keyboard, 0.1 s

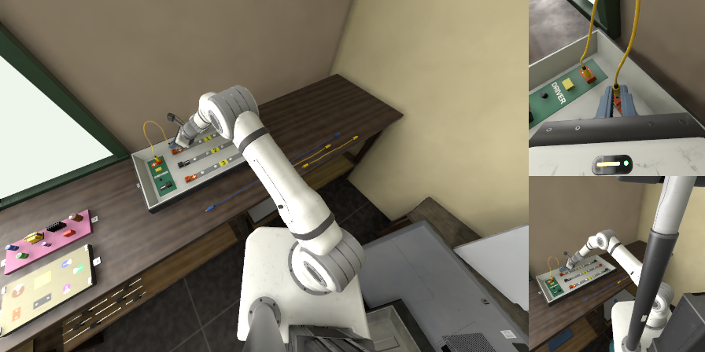R -436 628 569, -79 61 1, 1 0 100, 11. Camera 686, 0 85 53, 100 0 0

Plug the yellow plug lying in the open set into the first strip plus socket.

> f4 s1 x11
